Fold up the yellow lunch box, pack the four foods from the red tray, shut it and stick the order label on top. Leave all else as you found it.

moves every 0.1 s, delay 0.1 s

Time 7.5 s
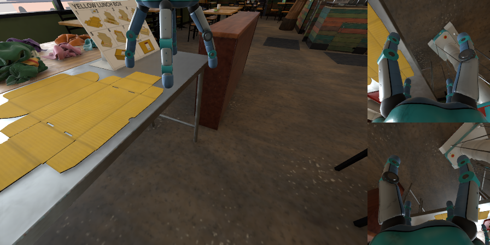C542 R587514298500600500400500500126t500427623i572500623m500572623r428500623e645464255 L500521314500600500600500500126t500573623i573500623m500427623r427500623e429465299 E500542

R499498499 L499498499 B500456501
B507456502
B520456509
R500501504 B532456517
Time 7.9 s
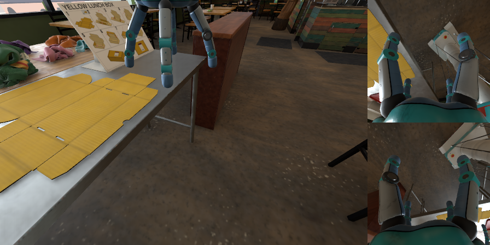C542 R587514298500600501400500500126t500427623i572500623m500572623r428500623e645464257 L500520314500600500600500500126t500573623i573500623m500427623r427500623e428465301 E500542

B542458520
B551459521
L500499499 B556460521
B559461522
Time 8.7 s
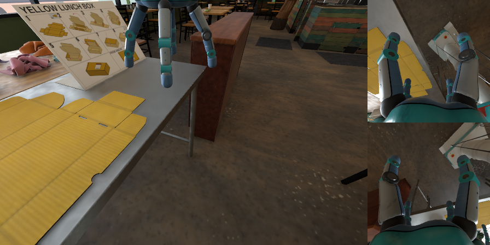C542 R587515298500600500400500500126t500427623i572500623m500572623r428500623e645464254 L500521314500600499600500500126t500573623i573500623m500427623r427500623e428465298 E500542

B529464523
B516464524
B506464526
B500464532
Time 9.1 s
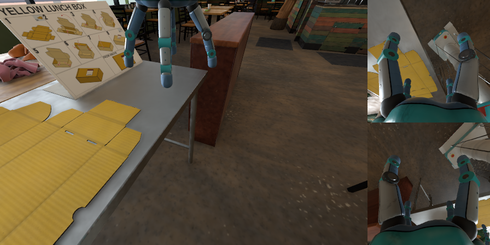C542 R587514298500600500400500500126t500427623i572500623m500572623r428500623e645464257 L500521314500600500600500500126t500573623i573500623m500427623r427500623e427465298 E500542

R498498500 B497465533
B496467527
R501499500 B497468530
B497469540
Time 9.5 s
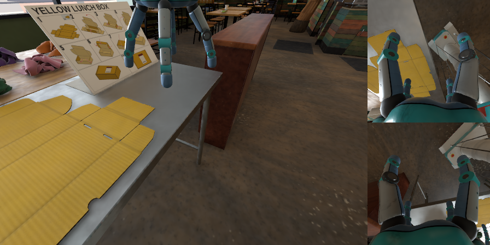C542 R587514299500600500400500500126t500427623i572500623m500572623r428500623e645464257 L500521314500600500600500500126t500573623i573500623m500427623r427500623e427465298 E500542

L499499499 B496471553
R498499500 B496473558
L499499499 B497475559
B497477567
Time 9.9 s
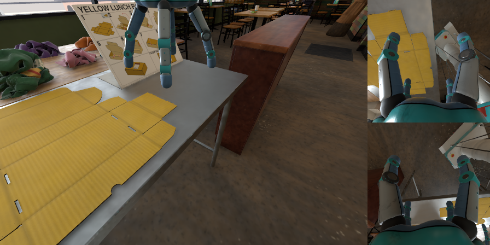C542 R587514299500600500400500500126t500427623i572500623m500572623r428500623e644464259 L500521314500600500600500500126t500573623i573500623m500427623r427500623e427465297 E500542

B497479576
R498498500 L498499500 B498482577
B498485576
B499487580
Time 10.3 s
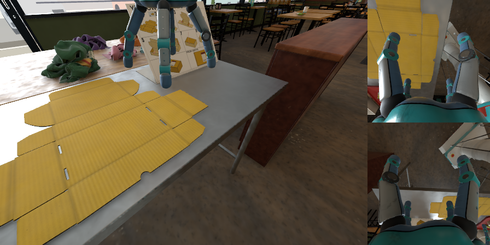C542 R587514299500600500400500500126t500427623i572500623m500572623r428500623e644464260 L499521314500600500600500500126t500573623i573500623m500427623r427500623e425465296 E500542

B500490578
B501492575
B501495573
B501497567
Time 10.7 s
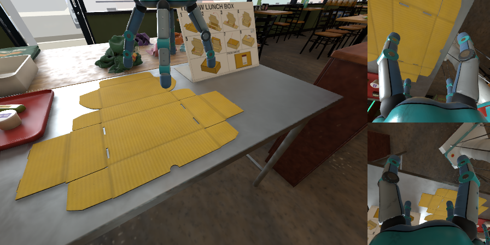C542 R587514299500600500400500500126t500427623i572500623m500572623r428500623e644464260 L499521314500600500600500500126t500573623i573500623m500427623r427500623e426465297 E500542

B502499559
B502501550
B502503543
B502505534
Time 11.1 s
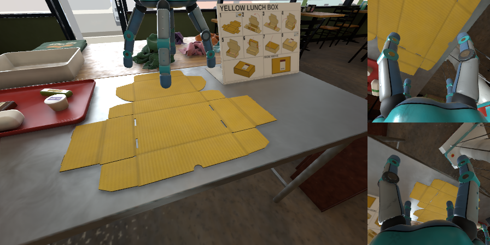C542 R587514299500600500400500500126t500427623i572500623m500572623r428500623e644464258 L499521314500600500600500500126t500573623i573500623m500427623r427500623e427465298 E500542

R500499499 B502506524
B502507513
R501499498 L501498499
hold
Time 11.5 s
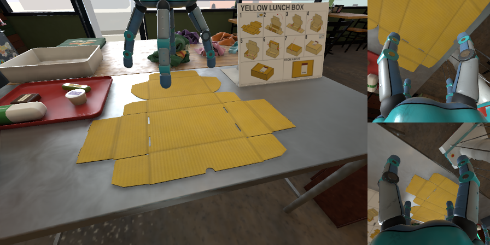C542 R587514298500600500400500500126t500427623i572500623m500572623r428500623e645464255 L499521314500600500600500500126t500573623i573500623m500427623r427500623e428465298 E500542

hold
hold
hold
hold
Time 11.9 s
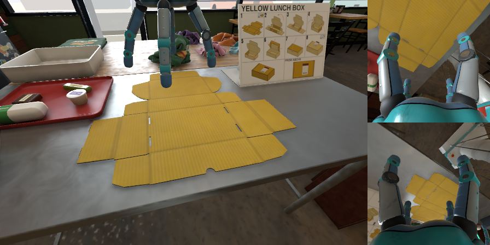C542 R587515298500600500400500500126t500427623i572500623m500572623r428500623e645464255 L499521314500600500600500500126t500573623i573500623m500427623r427500623e428465299 E500542

hold
R497503506501487501500t500503500i498500500m500498500r502500500 L495502502501502500500t500497500i497500500m500503500r503500500 B500500500
R493508514502475501500t500505502i493500503m500493503r507500503 L491507506502503500500t500495502i492500503m500508503r508500503
R491510518503470501500t500503500i497500500m500497500r503500500 L488509508503504500500t500497500i497500500m500503500r503500500
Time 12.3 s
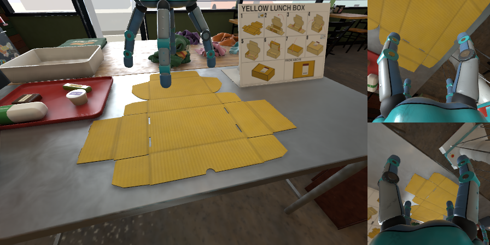C542 R586516301499600501401500487126t500429623i571500623m500571623r429500623e644466258 L498522315500600501600500498126t500571623i571500623m500429623r429500623e426466299 E500542

R492509517503470501500t500504501i493500502m500493502r507500502 L489508506503504499500t500496501i493500502m500507502r507500502
R493509515504470500500t500513503i480500504m500480504r520500504 L489507505503504499500t500487503i480500504m500520504r520500504
R492510516504469500500t500503499i499500498m500499498r501500498 L488508507503504500500t500497499i498500499m500502499r502500499
R492510517504470500500i502500497m500502497r498500497 L489508508503504500500
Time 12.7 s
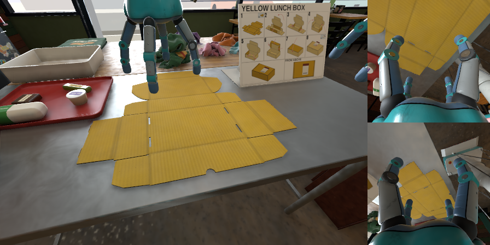C542 R583520308498600505417501445109t500438626i560500627m500560627r440500627e641471263 L493526319501600505600499492108t500563626i559500627m500441627r441500627e421468298 E500542

R493510516504470500500t500498497i503500496m500503496r497500496 L489508507503504500500t500503497i503500496m500497496r497500496
R492509515504470499500t500501499i501500498m500501498r499500498 L489507506503504500500t500499499i502500498m500498498r498500498
R492509516504470499500t500504500i497500500m500497500r503500500 L489507506503504500500t500495500i498500499m500502499r502500499
R492509517505470499500t500506500i495500500m500495500r505500500 L489508507503504500500t500493500i496500500m500504500r504500500
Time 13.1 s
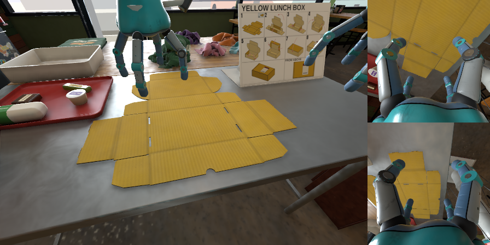C542 R579525316495600508450505414111t500437623i561500623m500561623r439500623e638475267 L488530322502600509599500486111t500563623i561500623m500439623r439500623e417469297 E500542

R493509517505470499500 L489509506503504500500
R493509516505470498500i496500500m500496500r504500500 L489508506503504500500i496500500m500504500r504500500
R492509516505471498500t500506500i495500500m500495500r505500500 L489507506503504500500t500494500i496500500m500504500r504500500
R492509516505471498500t500503500i495500500m500495500r505500500 L489507507503504500500t500498500i496500500m500504500r504500500
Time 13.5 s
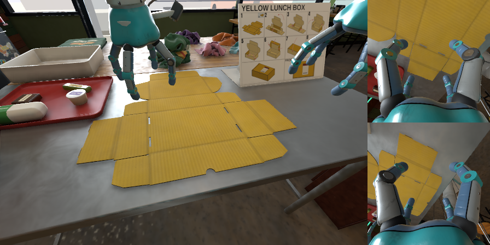C542 R576530324493599512493511401101t500443623i557500623m500557623r443500623e634478271 L484534325502599513598500480101t500557623i557500623m500443623r443500623e413471296 E500542

R492509516505470498500t500505500 L489508507503504501500t500495500i496500500m500504500r504500500
R493509516506470497500t500506500i495500500m500495500r505500500 L489508507504504501500t500494500i496500500m500504500r504500500
R492509517506470497500i495500500m500495500r505500500 L489508506503504500500i496500500m500504500r504500500
R492509516506471496500t500507500i495500500m500495500r505500500 L489508506503504500500t500493500i496500500m500504500r504500500
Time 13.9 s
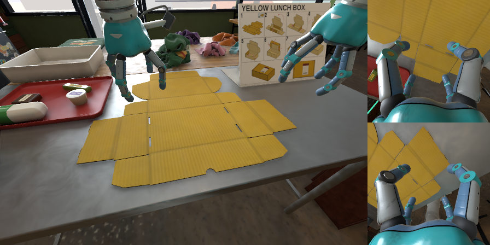C542 R572535332490598516542519411087t500450623i551500623m500551623r449500623e630481275 L478538329503598519596502473088t500550623i552500623m500448623r448500623e409473294 E500542

R492509516506471496500t500504500i495500500m500495500r505500500 L489508507503504501500t500493500i492500500m500508500r508500500
R493509516506470496500t500506500i495500500m500495500r505500500 L489507507503504501500t500499500i491500500m500509500r509500500
R493509516506470496500t500503500i495500500m500495500r505500500 L489507506503504500500t500491499i479500497m500521497r521500497
R492509516507471496500i495500500m500495500r505500500 L488508506503504500500t500500499i495500500m500505500r505500500
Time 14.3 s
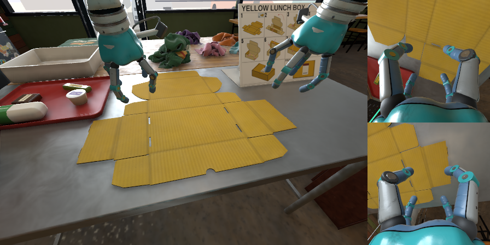C542 R568540340488597519577521440076t500456623i545500623m500545623r455500623e626483278 L473542333503597523595504468073t500544623i542500623m500458623r458500623e406474293 E500542

R492509517507471496500t500504500i495500500m500495500r505500500 L489508506503504501500t500496500i495500500m500505500r505500500
R492509516507471495500t500505500i495500500m500495500r505500500 L489507507504503501500t500498501i500500501m500500501r500500501
R493509517507471495500i495500500m500495500r505500500 L489508507503503501500t500493500i490500499m500510499r510500499
R492509516507471494500t500505500i495500500m500495500r505500500 L488508506503504501500t500498500i497500500m500503500r503500500
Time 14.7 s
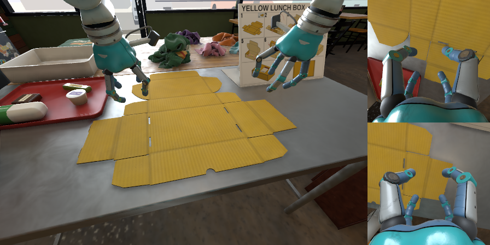C542 R565544346486596523595520475068t500460623i541500623m500541623r459500623e621485282 L469546336504596527593507464064t500540623i537500623m500463623r463500623e403476291 E500542

R492509516508471494500t500505500i495500500m500495500r505500500 L489508507503504500500t500495500i495500500m500505500r505500500
R493509516508471494500t500505500i495500500m500495500r505500500 L489507507503504500500t500495500
R493509517508471494500t500505500i495500500m500495500r505500500 L489508506503504501500t500495500i496500500m500504500r504500500
R492509517508472493500t500505500i495500500m500495500r505500500 L489508506503504501500t500495500
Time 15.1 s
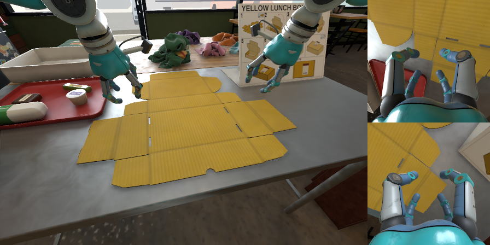C542 R562549354484595526597511520057t500465623i536500623m500536623r464500623e615486285 L464550339505595530590509458053t500534623i532500623m500468623r468500623e400477290 E500542

R492509516508472493500t500505500i495500500m500495500r505500500 L489508506503504501500t500495500i496500500m500505500r504500500
R492509516508472493500t500505500i495500500m500495500r505500500 L489507507504504501500t500495500i496500500r504500500
R493509516508472493500t500505500i495500500m500495500r505500500 L489507507504504501500t500495500i496500500m500504500r504500500
R493509516508472492500t500505500i495500500m500495500r505500500 L489507506503503501500t500495500i496500500m500504500r504500500
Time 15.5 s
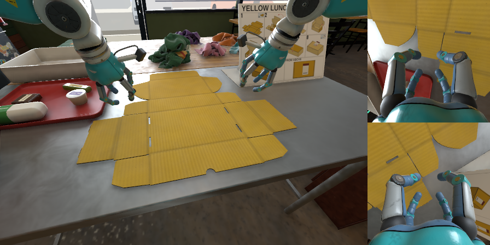C542 R558554362482594530581497559045t500471623i530500623m500530623r470500623e608488289 L460554343505594535588513453042t500529623i528500623m500473623r472500623e398479288 E500542

R493508515508474492500t500505500i495500500m500495500r505500500 L490507506503503501500t500495500i496500500r504500500
R495504509505483495500t500502499i496500499m500496499r504500499 L494504503t500495498i492500497m500508497r508500497
Rt500509496i487500495m500487495r513500495 L498501500t500498500i498500500m500502500r502500500
R501498499501499500500t500502499i496500499m500496499r504500499 Lt500495499i493500498m500507498r507500498
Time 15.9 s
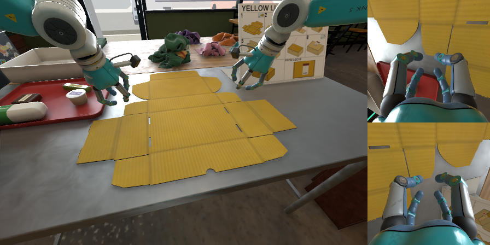C542 R556557367480593532558485580035t500476623i525500623m500525623r475500623e604489290 L456557345505592538586515451031t500523622i522500622m500478622r478500622e397480287 E500542

R500499499t500507498i491500497m500491497r509500497 L500498499t500502501i503500501m500497501r497500501
Rt500495502i505500502m500505502r495500502 Lt500496498i494500498m500506498r506500498
Rt500497502i504500502m500504502r496500502 Lt500503501i503500502m500497502r497500502
hold
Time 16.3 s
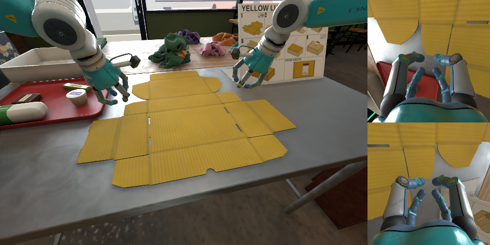C542 R556557367480593532558485580026t500480622i519500621m500519621r481500621e604489290 L456557345505592538586515451027t500521622i520500621m500480621r480500621e397480287 E500542

R500497498 L500497499i504500502m500496502r496500502
R500496498 L500497498
hold
L500498499
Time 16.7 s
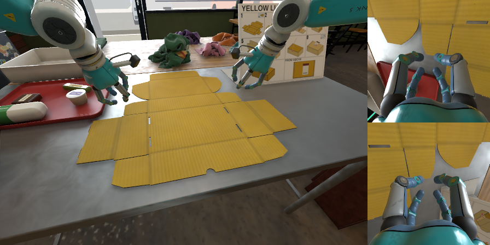C542 R556556367480592532558485580032t500477623i523500623m500523623r477500623e604489290 L456556345505592538586515451032t500523623i523500623m500477623r477500623e396480287 E500542

hold
hold
R501508498 L500508499
R501518498 L501517500
R500522497 L501521500500501500500
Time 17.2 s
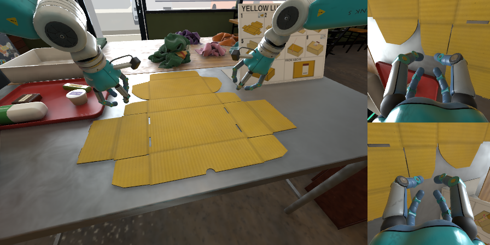C542 R556561367480593532558485580032t500477623i523500623m500523623r477500623e603491290 L456560345505593538586515451033t500523623i523500623m500477623r477500623e397482287 E500542

R499519498 L501518500
R500515498 L500514499
R500510498 L500510499
R501505499 L500505499
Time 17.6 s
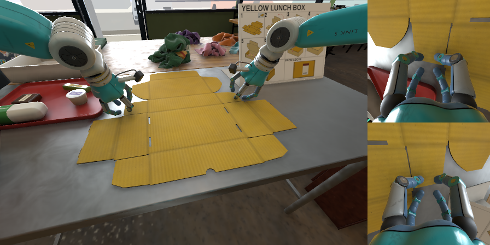C542 R556567366480592532558485580032t500478623i523500623m500523623r478500623e601495289 L457567345506592538585515450032t500523623i523500623m500477623r478500623e399486287 E500542

Rt500499500
hold
Rt500498501r498500501 L499502499r498500501
hold
Lr497500501
R501502499t500497501 Lt500501501
R500501495r497500501 L502501496
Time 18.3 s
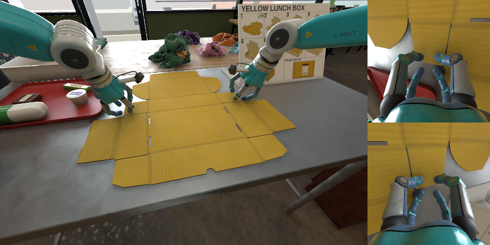C542 R556567367479592532558485580032t500478623i523500623m500523623r478500622e601495290 L457567345506592538585515450032t500523623i523500623m500477623r478500623e399487287 E500542

R498499490499501499500 L504500492498500501500r496500501
R498499484496501499500r496500501 L503500490496502500500t500503501
R498499480493501499500t500497501r496500501 L501500490494503499500
R498499479492502499500r497500502 L498500490492504499500r496500501
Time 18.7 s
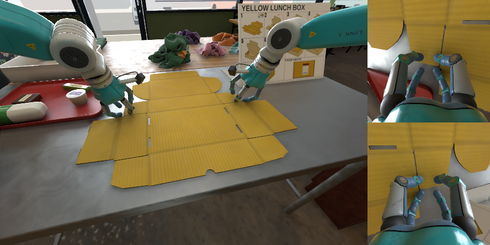C542 R555567361481594528559488580034t500476623i523500623m500523623r477500623e604494289 L458567342507594533584512448032t500522623i523500623m500477623r477500623e399486287 E500542

R498500479491502499500 L497501490491505499500t500503501
R498500480491502499500t500501500 L497501491491505499500t500501500r496500501
R498500479491503498500 L497501491491505498500
R500500480492503499500 L499501494491505499500
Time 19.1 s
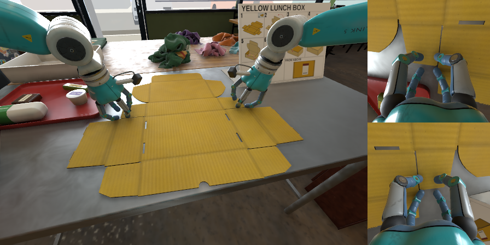C542 R555568352484597516562497579034t500476623i523500623m500523623r478500623e605493288 L457568338511597520580503441033t500524623i523500623m500477623r478500622e398485287 E500542

R501500482492504499500t500501500r496500501 L500501499492506499500
R503501483492505499500 L502500502492507499500r495500502
R503501483493505500500 L503500504492507500500t500500501
R504501484493505500500 L503501505493507500500t500499500
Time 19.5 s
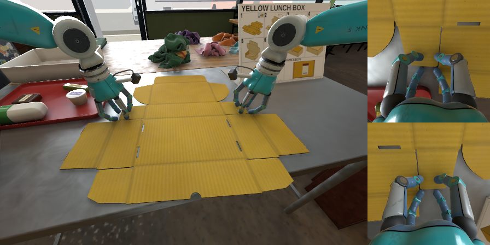C542 R556568344486599506567505574033t500477623i523500623m500523623r478500623e607493288 L457568339513599506574495433033t500524623i523500623m500477623r475500623e402486289 E500542

R504500486493505500500 L503501506494507499500
R504500496 L500501508
R504500506498501500500r496500501 L497501510499502500500r499500502
R503499507r496500501 L497501507r500500502
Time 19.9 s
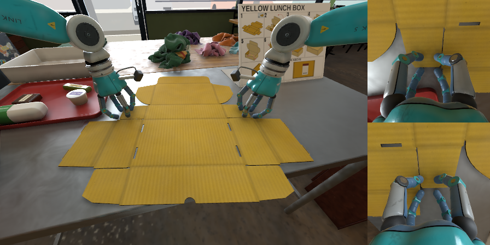C542 R557568342486599500570510570033t500477623i523500623m500523623r476500623e607493288 L458568342514599500570490429032t500523623i523500623m500477623r475500623e406487291 E500542

Lr500500501
hold
hold
R497501502501499500500 L502502499500499500500r500500501
R494501503r499500500 L504503497500498500500
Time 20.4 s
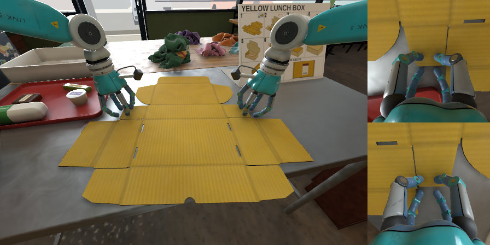C542 R557568343486599500570510571033t500477623i523500623m500523623r474500624e606493288 L457568343513599500571490430032t500523623i523500623m500477623r476500624e407487291 E500542

R492502503500498500500 L506504496r500500501
R492503503500498500500 L505504496501499499500
Rr501500501 L504504497500499499500r499500501
hold
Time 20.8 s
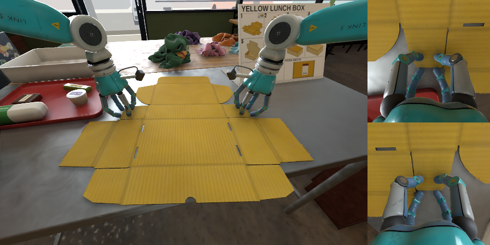C542 R555568344487599500569509572034t500477623i523500623m500524623r475500623e603493290 L458568342513599501572491431033t500523623i523500623m500477623r478500623e407487291 E500542

Rr501500501 Lr498500501
R497503500r502500501 L504504497500500499500
Lm500499500
Rm500498500
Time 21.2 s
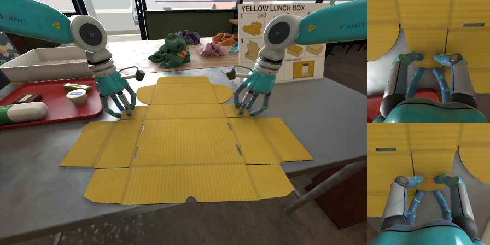C542 R555568345487599499569509572034t500477623i523500623m500524623r475500624e603493290 L458568342513599501572491431033t500523623i523500623m500477623r478500623e407487291 E500542

Rr503500500 Lr497500501
R497501500 L504501498
R497498500 L504498498r497500501
R497496500m500497500r504500500 L504496498
R496494499 L503493498m500501500
R496490499m500497499 L503490499
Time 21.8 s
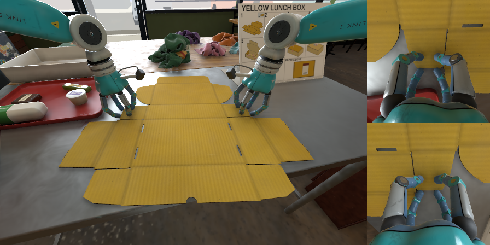C542 R555567344487599499569509572034t500477623i523500623m500524624r475500624e603492289 L459567341513599500572490431036t500523623i523500623m500474624r474500624e406486291 E500542

R496487499r505500499 L504487500m500504500r501500500
R494484499r505500498 L507483500m500505499
R491480499m500496498 L509479500r503500499
R485476500500499502500 L514476499500500498500m500506498
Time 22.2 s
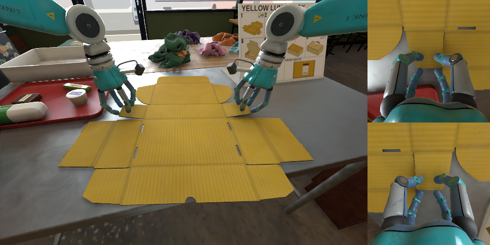C542 R554562344487599499569509572034t500477623i523500623m500524624r475500624e604490290 L460561342513599500572491431036t500523623i523500623m500473624r473500624e406483291 E500542

R480474499500499504500r506500497 L520474499500500496500m500507498r504500499
R474476499500500509500 L526476500501501491500m500508498r505500499
R469481499500500514500r507500497 L531481500501501487500m500509497r506500498
R466491498500500515500m500495499 L535491500500501485500
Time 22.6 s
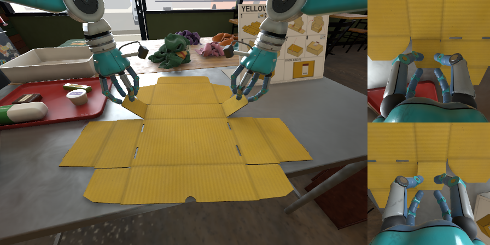C542 R547552345479598500568515572034t500477623i523500623m500524623r475500623e604487291 L467552342521598501571486431037t500523623i523500623m500473624r474500624e406480292 E500542

R465502499500499514500 L536502500499501486500m500509497r506500498
R466513498499499511500r503500500 L534514500500500489500m500506499r504500500
R468521498499500508500m500502502r500500502 L532522500500500491500m500501501r500500502
R470520499500500506500m500504502r498500502 L530520500m500498502r498500502
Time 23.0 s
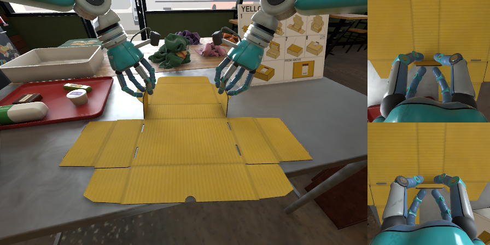C542 R532553344463593499564527572029t500477623i523500623m500519622r482500621e598492291 L481553342537593501567474431027t500523623i523500623m500483621r480500622e411486292 E500542

R476518498m500504502r496500502 L524518499m500497502r497500501
R485511498m500504501r495500501 L515511499m500496502
R497501500r496500501 L503501499m500496501r497500500
R513487500500500498500m500502500 L487487499500500501500m500496501
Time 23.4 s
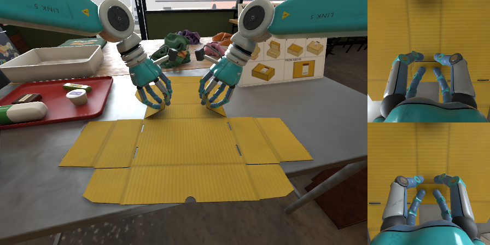C542 R524560343459591499563529572032t500477623i523500623m500522623r478500623e593496291 L490559342540592501566471431029t500523623i523500623m500480623r477500623e417490293 E500542

R526477499500500497500 L473477499500500503500m500496501r499500500
R535480500501500497500 L465480498m500496500
R540488500500500498500 L461488498500500502500m500498500
R539485500499501495500 L461485498500499505500
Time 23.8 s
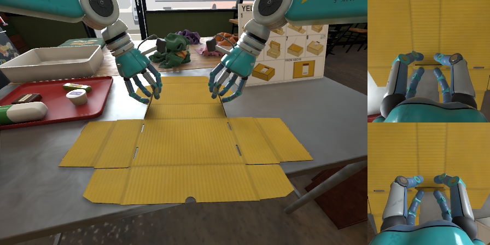C542 R538553344463593499564526572034t500477623i523500623m500524623r477500623e604491290 L476552342537593501567474431033t500523623i523500623m500476623r476500623e406484291 E500542

R534477498500502491500t500499500i501500500r499500500 L466476498500499509500t500502500i502500500m500499500r498500500
R523478491500505490500 L480477497498495510500e494475502
R512485484499509491500i502500500m500501500r498500500 L495484495497490509500t500504500i504500500m500496500r496500500
R502492479499513493500t500499500 L507491495496487508500i504500500
